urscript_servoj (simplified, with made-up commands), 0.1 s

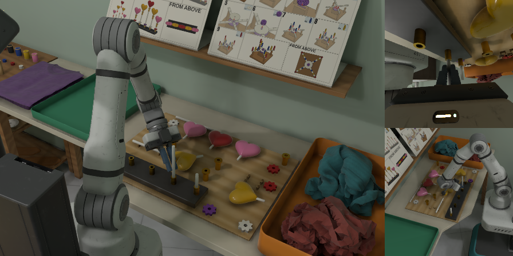R joints -13 22 127 150 -74 -20, 358 -41 869, -45 -59 -67, 80 -61 0, 9. Torso joints 391. Base. Camera -497 -480 1685, 75 33 -57, 41 -91 2
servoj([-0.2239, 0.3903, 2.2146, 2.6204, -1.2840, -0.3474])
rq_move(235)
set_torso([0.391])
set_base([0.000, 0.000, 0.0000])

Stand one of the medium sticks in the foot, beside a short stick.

servoj([-0.2238, 0.3913, 2.2139, 2.6205, -1.2846, -0.3474])
rq_move(200)
